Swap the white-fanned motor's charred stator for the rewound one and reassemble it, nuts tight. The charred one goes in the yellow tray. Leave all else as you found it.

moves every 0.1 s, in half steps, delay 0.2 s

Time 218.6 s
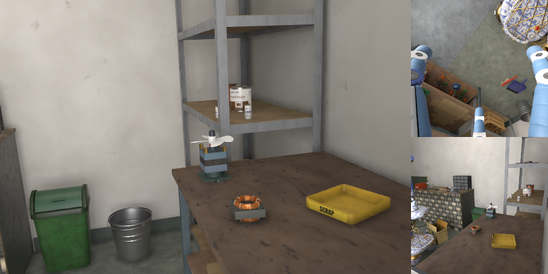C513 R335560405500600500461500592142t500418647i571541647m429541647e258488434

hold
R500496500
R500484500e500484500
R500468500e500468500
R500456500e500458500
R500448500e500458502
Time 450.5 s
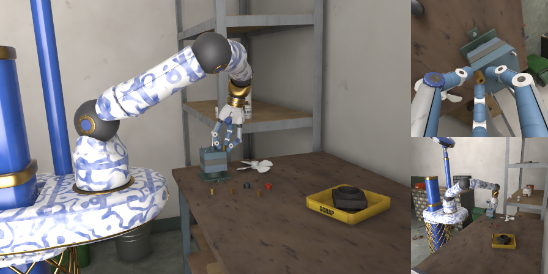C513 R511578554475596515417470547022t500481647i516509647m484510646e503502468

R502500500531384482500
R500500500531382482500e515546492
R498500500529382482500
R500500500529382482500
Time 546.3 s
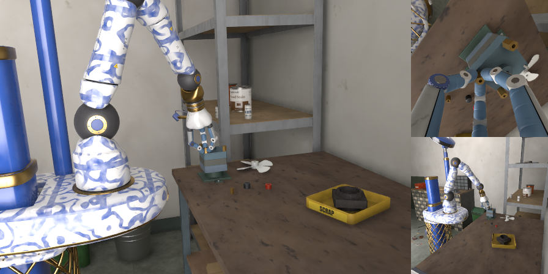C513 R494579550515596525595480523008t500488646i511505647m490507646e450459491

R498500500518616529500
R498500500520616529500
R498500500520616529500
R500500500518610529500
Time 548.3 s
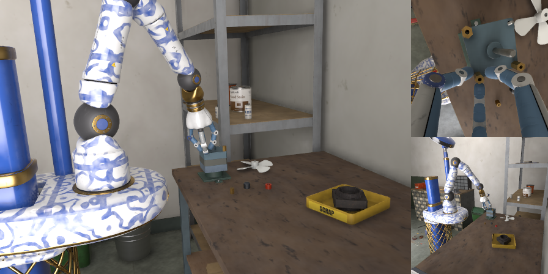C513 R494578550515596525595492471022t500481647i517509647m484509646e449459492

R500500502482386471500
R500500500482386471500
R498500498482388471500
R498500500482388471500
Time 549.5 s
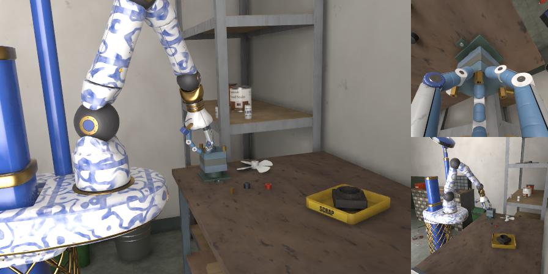C513 R494578550515596525431492572022t500481647i516509647m483509647e460461481

R500500500482388471500e539518469
R500500498482386471500
R500500498482386471500
R500500500482388471500
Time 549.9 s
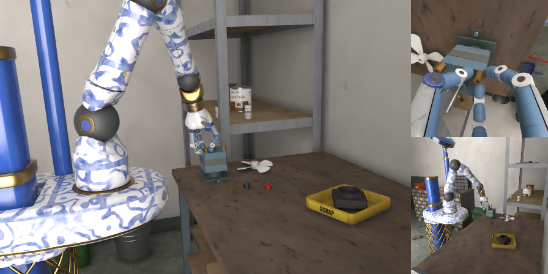C513 R494578550515596525401516497022t500481647i516509647m483509647e468465475

R500498500482396473500
R502498500488434482500
R500500500497474493500
hold
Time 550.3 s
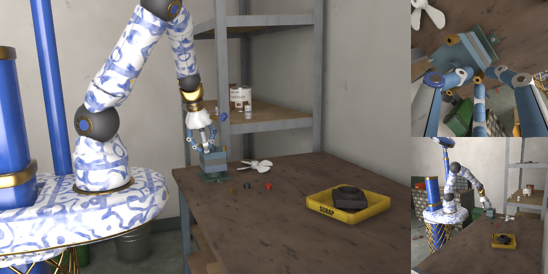C513 R494578550515596525431528434022t500481647i516509647m483509647e475470469

R500500500
Rt500503500i497499500m504498500
Rt500506500i495497500m505497500
R500500500500502500500m506497500
Rt500506500i495497500m506497500
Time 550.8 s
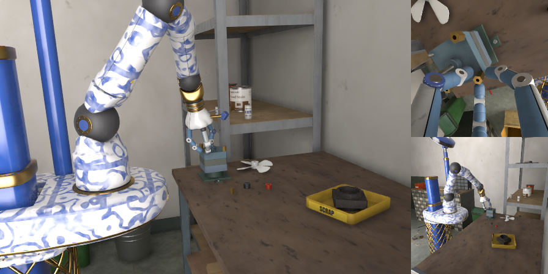C513 R494578550515596525432529433019t500482647i515509647m485509647e475470469

Rt500501499i495497499m506497499
Rt500500499i497498500m501499499
R500500500502508502500t500508496i491495495m510494494
R500500500508546511500t500515493i484491490m517490489
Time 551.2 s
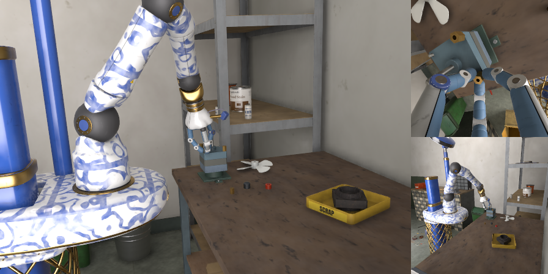C513 R494578550515596525431529433011t500486647i511506647m489506648e475470469

R500500500513588522500t500517492i481490487m520489487
R498498500516608527500t500514493i484492490m518490489
R498498500518612529500t500515492i483491488m520489487
R498498500520612529500t500516491i481490487m521487485
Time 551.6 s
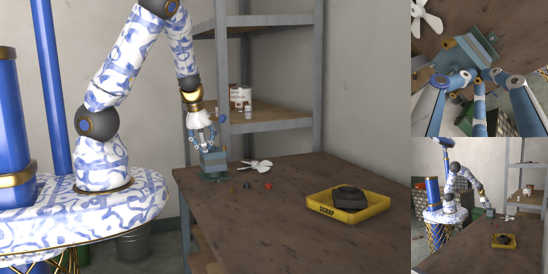C513 R494578550515596525407523470008t500488646i510505646m490506647e469466474

R500498500518612529500t500517491i480489486m522486484
R498498500518612529500
R498498500518612527500
R498498500518612527500
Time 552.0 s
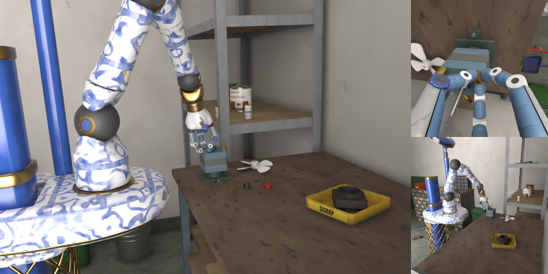C513 R494578550515596525413501549007t500488646i510505646m490507647e462462480

R500498500518610529500m523485483
R500498500520610529500
R500498500518612529500
R500498502518612529500t500515492i478490485m522483482
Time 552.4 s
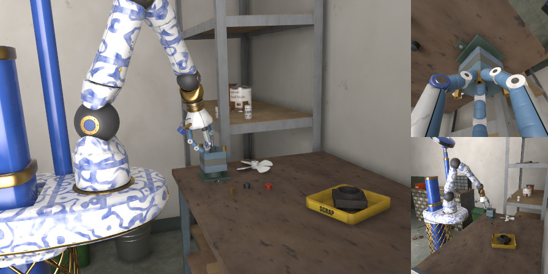C513 R494579550515596525479479595007t500489646i510505646m490507647e456460485

R500500502518612527500
R500500500518612527500
R500498500520612529500
R500498500520612529500t500514493m521484484
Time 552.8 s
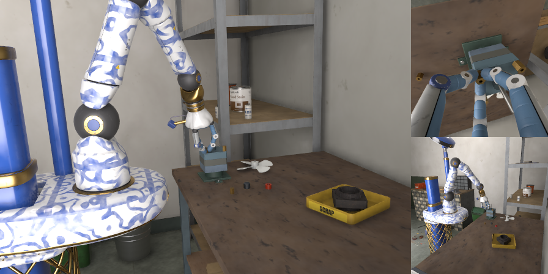C513 R494579550515596524559471576007t500489645i511505647m490507647e452459489

R500498500518610527500
R500498500518610527500i476491483m520483484
R500498500518612529500
R500500500520612529500
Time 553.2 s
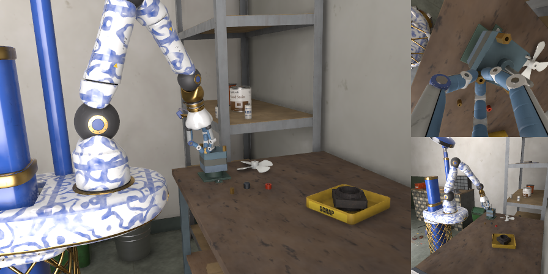C513 R494579550515596525599483504007t500489646i511505647m491507646e450459491

R500500500520612529500
R500498500518612529500t500516491i475492484m519484486
R500500500518612529500
R500500500518612527500
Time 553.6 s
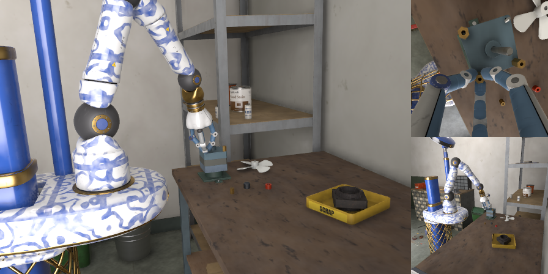C513 R495579550515596525570508429007t500488647i511504647m492506646e448459493

R500500500516604527500i476493484m518485486
R500498500512566518500
R500498500505526507500
Rt500516491i478495487m515485489
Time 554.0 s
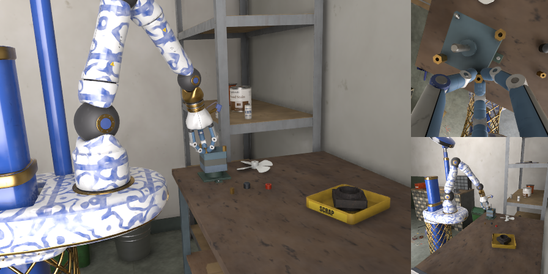C513 R494579550515596525500525403007t500487647i510504646m491506645e446458495

Rt500518490i476494486m517484488
hold
Rm517484487
hold
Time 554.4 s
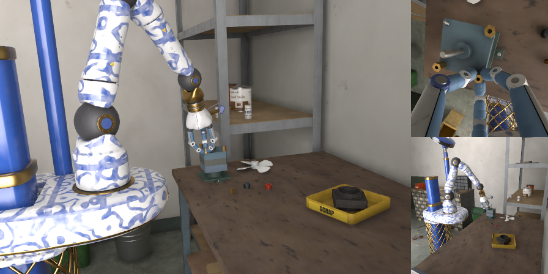C513 R494579550515596525495526404007t500487647i510504646m491506646e446458495

R502498502
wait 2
R500498500500498498500t500509495i488496493m509491494
Rt500499500i500499500m501500500
Ri501500500m499500500
Rt500499500i501501500m499501500
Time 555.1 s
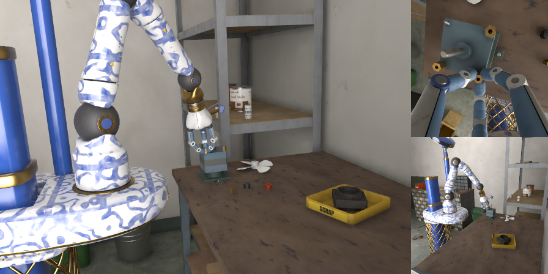C513 R494579550515596525496525403009t500486647i511504646m490506646e446458495

Rt500499499i501501499m498500499
Rt500498499i502502499m498501499
R500490500t500493500i507505500m492504500
R500476500t500494500i506505501
R500454500m494503501
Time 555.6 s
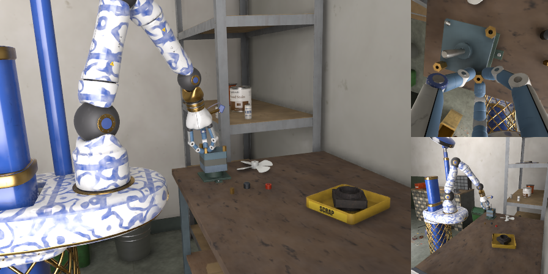C513 R495578550515596525496526403016t500483647i514507646m487508646e445458495

R500438500500498500500
R503428494498488498500
R508432489493474495500
R515460478485446490500
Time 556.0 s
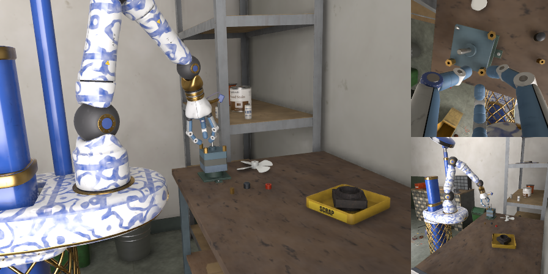C513 R495566549515596525499526403027t500478647i518510647m481511647e438456489

R523490467480420487500
R526512461478406487500
R526518461480402487500
R526520461482402487500
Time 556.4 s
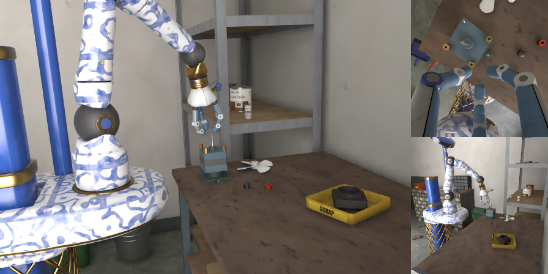C513 R499562543512597520549512414027t500478647i519510647m481511647e438456487

R526522459481402489500
R524522459481400491500
R524522459483400491500
R526526459485400494500
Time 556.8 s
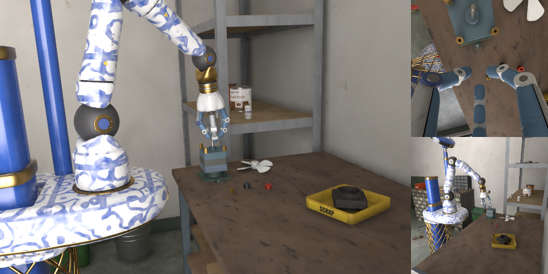C513 R504566535507599514595497467027t500478647i519510647m481511647e444457489

R526530461484402496500
R526538461484400496500
R524546461486402498500
R522560461488406500500e561522499
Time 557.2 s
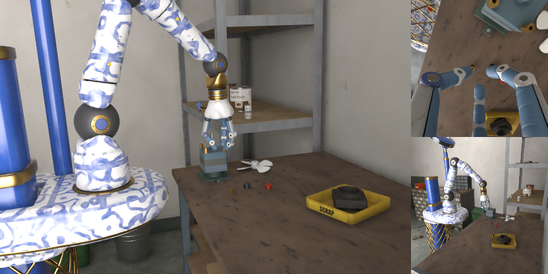C513 R509573526504600507592494539027t500478647i519510647m481511647e452459490

R521572465490414503500
R516578474494436501500
R510578485496460501500
R505562493498480500500
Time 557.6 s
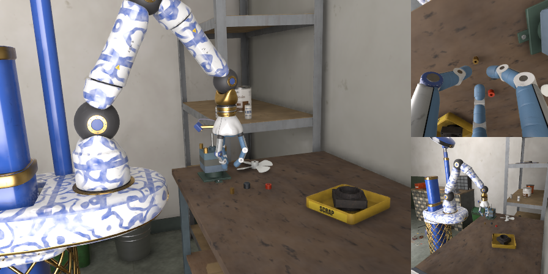C513 R513588519500600501553499585027t500478647i519510647m481511647e465465490

R503544496
R498520500
R498506500500500500500
hold
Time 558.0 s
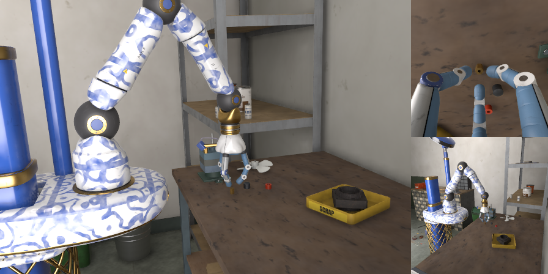C513 R514598518500600500545500589027t500478647i519510647m481511647e472469492

hold
R500510500
R500522500
R500528500
R500524500500502500500
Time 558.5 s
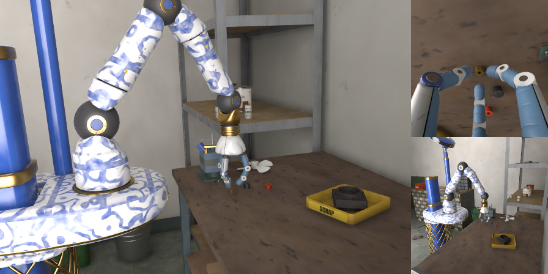C513 R514599517500600500545500589027t500478647i519510647m481511647e474470493

R500514500
hold
hold
hold
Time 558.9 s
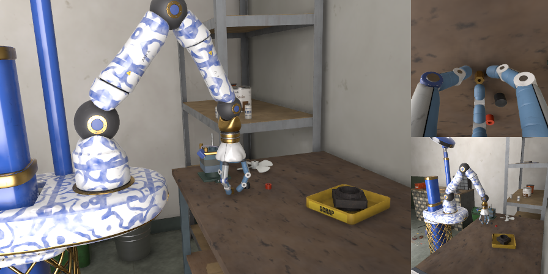C513 R514603518499600500546500589027t500478647i519510647m481511647e476472494

Rt500506500i495498500m504497500
hold
Rm505497500
Rt500506500i495497500m505497500
Rt500505500i495497500m505497500
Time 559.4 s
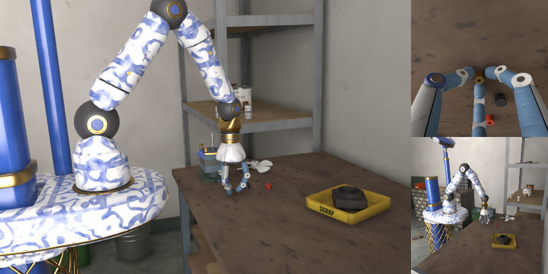C513 R514603518500600500546500589018t500484647i515509647m485509647e476472494

Rt500505500i495497500m505497500
Rt500504500i495497500m505497500
Rt500504498i496497497m505498497
Rt500508496i491494494m510495494
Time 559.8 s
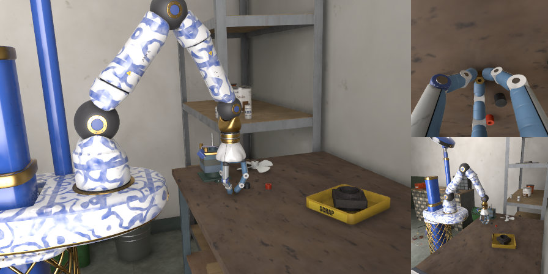C513 R514603518500600500546500589010t500488648i511507648m488507648e476472494

Rt500511493i486492490m514492490
R500494500t500511494
R500482500
R500460502500496498500m513492492
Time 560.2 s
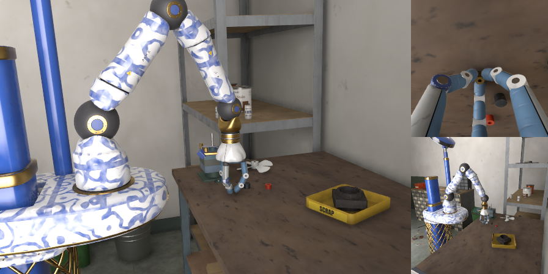C513 R514603518500600500546500589008t500489646i510506646m489506646e476472494

R499436506500492500500
R498416514500476500500
R496404526500456500500
R494404540500434500500
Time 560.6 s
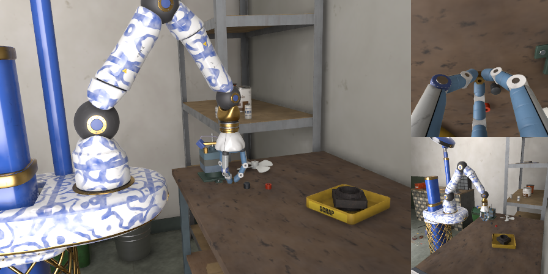C513 R514591519500600500538500592008t500489646i510506646m489506646e468466490

R492414553500412502500
R493430562500398502500
R493444564500394502500
R491458563500392502500
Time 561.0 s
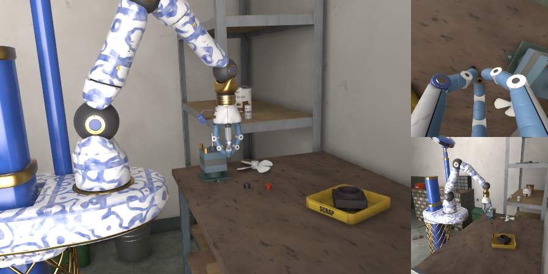C513 R512572529500600500480500598008t500489646i510506646m489506646e460462488

R491468565500392500500
R491474565500392500500
R491476565500392500500
R493480564500392502500
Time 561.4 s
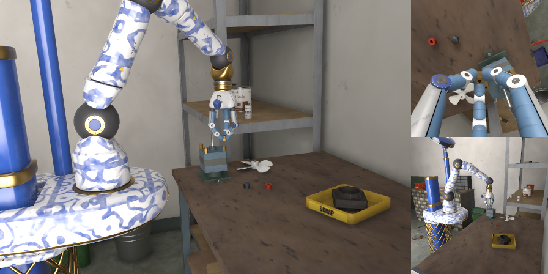C513 R510565543500600500416500555008t500489646i510506646m489506646e462463489

R493480564500392502500
R493482566500392500500
R491482565502392500500
R491492563502394500500
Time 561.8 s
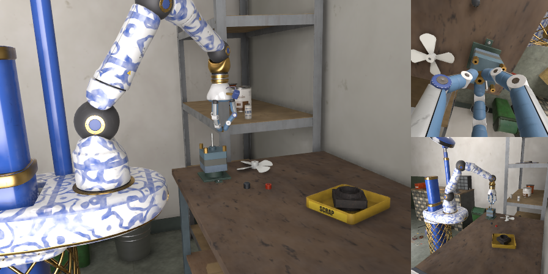C513 R509560557500600499402500479008t500489646i510506646m489506646e469467492

R493510562500396500500
R495534550500418500500
R496558528502454500500
R499560510502482500500
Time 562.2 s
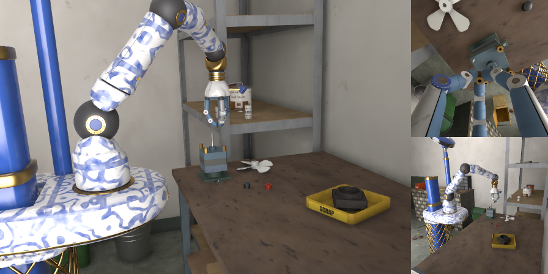C513 R507562570500600499440499420008t500489646i510506646m489506646e478474498

R500546500
R500528500
hold
R498502498
